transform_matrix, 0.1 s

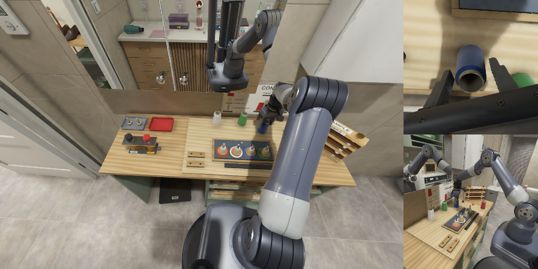R 631 -50 79, 0 1 -100, -50 87 0, 58. Base. Camera 14 170 718, 58 14 -80, 23 -97 0
matrix: -0.866 -0.501 0.004 0.631 -0.501 0.866 0.005 -0.050 -0.006 0.003 -1.000 0.079; gripper: 0.058
base: 0.000 0.000 0.000

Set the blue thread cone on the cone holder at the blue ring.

matrix: -0.863 -0.505 0.003 0.631 -0.505 0.863 0.005 -0.050 -0.005 0.003 -1.000 0.079
